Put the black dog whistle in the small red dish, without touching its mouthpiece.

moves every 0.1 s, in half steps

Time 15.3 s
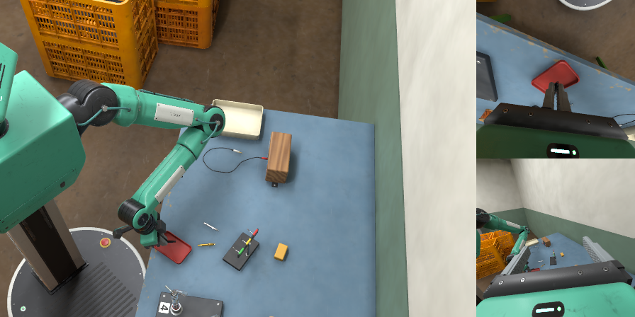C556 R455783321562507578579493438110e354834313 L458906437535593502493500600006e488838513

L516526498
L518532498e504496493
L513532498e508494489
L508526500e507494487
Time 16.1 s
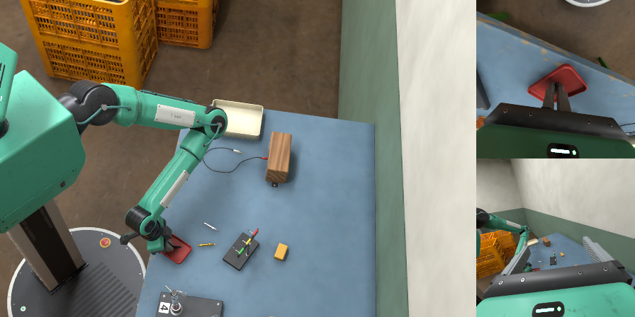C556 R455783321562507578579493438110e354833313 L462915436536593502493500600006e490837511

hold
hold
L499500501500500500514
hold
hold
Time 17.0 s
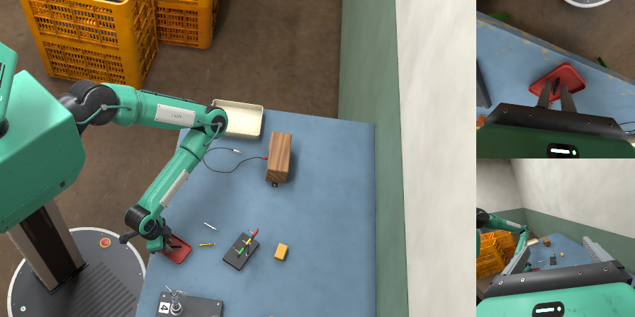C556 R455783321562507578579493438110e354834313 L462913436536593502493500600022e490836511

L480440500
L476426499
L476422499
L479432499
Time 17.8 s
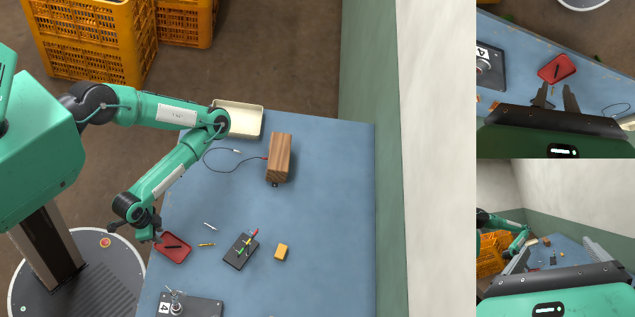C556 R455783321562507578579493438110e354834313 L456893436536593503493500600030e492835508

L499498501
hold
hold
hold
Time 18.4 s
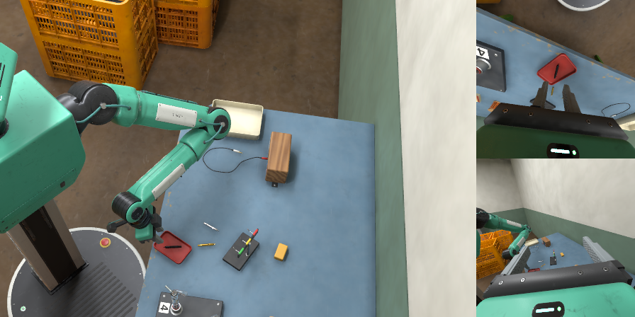C556 R455783321562507578579493438110e354834313 L456893436536593503493500600030e492835508

done
